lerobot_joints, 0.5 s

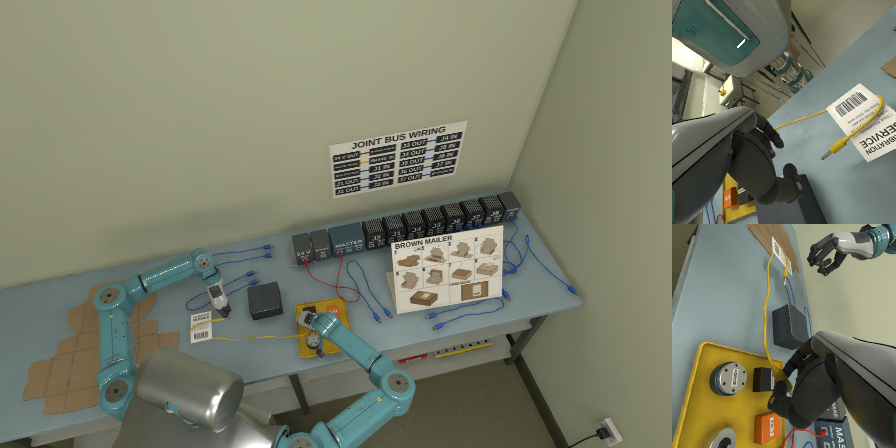R joints 77 40 -87 104 64 -45 -15, 505 -83 115, 33 -7 -94, 21 98 0, 2, tips 19 34 106, 19 57 107, 7 44 63. L joints 94 47 -94 88 114 -83 -104, 467 238 163, 24 5 -97, 74 64 22, 16, tips 18 -25 107, 17 -69 108, 6 -44 74. Torso joints 353. Base. Camera -80 -425 1492, 59 23 -78, 31 -95 -5
{"right_j1.pos": 77.0, "right_j2.pos": 39.9, "right_j3.pos": -86.8, "right_j4.pos": 104.5, "right_j5.pos": 64.1, "right_j6.pos": -45.3, "right_j7.pos": -15.1, "right_grip.pos": 2, "right_thumb_x.pos": 18.6, "right_thumb_y.pos": 34.0, "right_thumb_z.pos": 106.1, "right_index_x.pos": 18.5, "right_index_y.pos": 56.9, "right_index_z.pos": 107.5, "right_middle_x.pos": 6.5, "right_middle_y.pos": 44.3, "right_middle_z.pos": 63.3, "left_j1.pos": 93.7, "left_j2.pos": 47.4, "left_j3.pos": -94.2, "left_j4.pos": 88.1, "left_j5.pos": 114.5, "left_j6.pos": -82.9, "left_j7.pos": -104.1, "left_grip.pos": 17, "left_thumb_x.pos": 17.5, "left_thumb_y.pos": -25.2, "left_thumb_z.pos": 106.8, "left_index_x.pos": 17.3, "left_index_y.pos": -68.9, "left_index_z.pos": 107.8, "left_middle_x.pos": 5.7, "left_middle_y.pos": -43.5, "left_middle_z.pos": 74.2, "t1.pos": 352.8, "forward.pos": 0.0, "left.pos": 0.0, "turn_left.pos": 0.0}

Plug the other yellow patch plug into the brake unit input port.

{"right_j1.pos": 77.2, "right_j2.pos": 40.0, "right_j3.pos": -86.7, "right_j4.pos": 104.6, "right_j5.pos": 64.4, "right_j6.pos": -45.4, "right_j7.pos": -15.2, "right_grip.pos": 0, "right_thumb_x.pos": 18.7, "right_thumb_y.pos": 44.0, "right_thumb_z.pos": 100.8, "right_index_x.pos": 20.5, "right_index_y.pos": 46.1, "right_index_z.pos": 101.5, "right_middle_x.pos": 6.6, "right_middle_y.pos": 44.3, "right_middle_z.pos": 63.2, "left_j1.pos": 89.3, "left_j2.pos": 52.5, "left_j3.pos": -96.5, "left_j4.pos": 91.2, "left_j5.pos": 109.9, "left_j6.pos": -82.2, "left_j7.pos": -111.8, "left_grip.pos": 17, "left_thumb_x.pos": 17.4, "left_thumb_y.pos": -25.0, "left_thumb_z.pos": 106.8, "left_index_x.pos": 17.0, "left_index_y.pos": -69.7, "left_index_z.pos": 107.5, "left_middle_x.pos": 5.7, "left_middle_y.pos": -43.6, "left_middle_z.pos": 74.4, "t1.pos": 351.4, "forward.pos": 0.0, "left.pos": 0.0, "turn_left.pos": 0.0}
